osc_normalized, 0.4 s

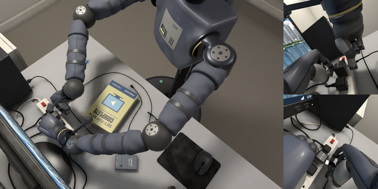R 617 9 47, 9 25 -96, 45 -88 -19, 3, tips 19 34 106, 18 59 109, 7 45 64, -10 43 57, -22 42 52. L 676 35 65, 18 -54 -82, -44 71 -55, 0, tips 10 -45 121, 20 -50 125, 6 -43 68, -10 -42 61, -22 -41 55. Base. Camera 565 522 1028, -27 -40 -88, -89 45 7

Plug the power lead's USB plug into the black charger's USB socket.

[0.007, 0.005, 0.004, 0.000, 0.000, 0.000, 1.00, 0.000, 0.000, 0.000, 0.000, 0.000, 0.000, 0.000, 0.000, 0.000, 0.000, 0.000, 0.000, 0.000, 0.000, 0.000, 0.000, 0.000, 0.000, 0.000, 0.000, 0.000, 1.00, 0.000, 0.000, 0.000, 0.000, 0.000, 0.000, 0.000, 0.000, 0.000, 0.000, 0.000, 0.000, 0.000, 0.000, 0.000, 0.000, 0.000, 0.000]
